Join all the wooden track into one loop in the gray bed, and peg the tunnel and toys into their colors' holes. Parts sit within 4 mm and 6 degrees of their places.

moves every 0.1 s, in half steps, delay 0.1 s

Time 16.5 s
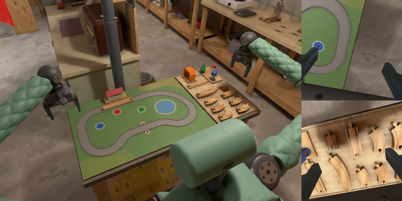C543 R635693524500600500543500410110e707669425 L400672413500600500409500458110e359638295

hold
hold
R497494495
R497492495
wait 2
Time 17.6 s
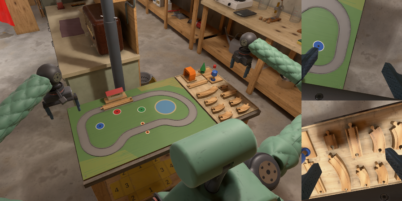C543 R635694523500600500543500410110e708669425 L400670413500600500409500458110e359638296

R499554496 L497440495
R499564496500500500460 L490438491e508478507
R500570494500500500460 L469444476e505486491
R500570494499500502460 L449454460e500502473
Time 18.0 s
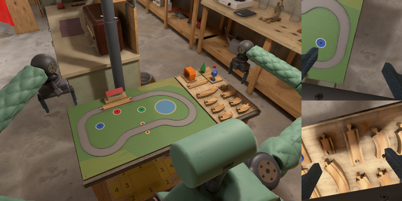C543 R635707523500600500543499410097e709672423 L398658412500600500409500458110e360634296

R498568493502500501467 L427472445
R497566495 L416488438
R499560498500500500500 L418496440500498500500
R501550498 L433498451e496524463
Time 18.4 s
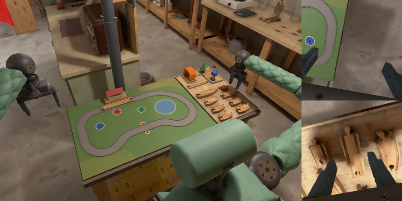C543 R635722522500600500543500410053e710676421 L383653401500600500409500458110e359639286

R502530499 L459498469e499510481
R502514499 L480498482
R501502498 L492498491
R499498498
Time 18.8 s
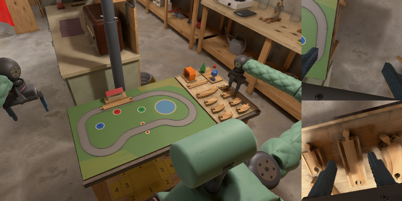C543 R635729522500600500543500410053e711677421 L375653396500600500410500457110e358644279

hold
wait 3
L499498496
L499496496
L499496496
